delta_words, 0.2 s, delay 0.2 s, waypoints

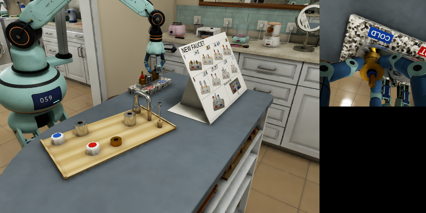R -20 374 1146, -2 100 -1, -71 -2 -70, 28, tips 0 -22 145, 19 7 145, -17 16 146. Camera 1292, 0 45 89, 100 0 0

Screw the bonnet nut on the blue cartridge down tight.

R left 1 up 2 away 2 cw 7 close 23t501524488i473494486m521465478
